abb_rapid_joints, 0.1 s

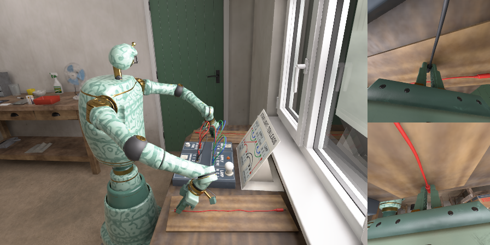R joints 82 42 -106 59 140 -116 -130, 438 -390 25, -57 -5 -82, 9 -100 -1, 10. L joints 81 43 -98 83 86 -87 131, 556 323 30, 17 25 -95, -84 55 0, 11. Torso joints 315. Base. Camera 622 -1115 717, -17 91 -37, 98 16 -7
T_ROB_R: MoveAbsJ [81.8,42.1,-106.5,59.2,139.9,-116.2,-130.3], vmax, fine, tool0;
T_ROB_R: g_MoveTo 10.3;
T_ROB_L: MoveAbsJ [80.7,42.9,-98.0,83.2,86.2,-86.8,131.2], vmax, fine, tool0;
T_ROB_L: g_MoveTo 10.7;
Set_torso [315.1];
Set_base [0.0,0.0,0.0];

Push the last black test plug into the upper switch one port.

T_ROB_R: MoveAbsJ [81.8,42.1,-106.5,59.2,139.8,-116.2,-130.3], vmax, fine, tool0;
T_ROB_R: g_MoveTo 0.0;
T_ROB_L: MoveAbsJ [82.3,43.7,-97.7,85.0,87.9,-88.9,132.0], vmax, fine, tool0;
T_ROB_L: g_MoveTo 0.0;
Set_base [-0.1,0.0,0.0];
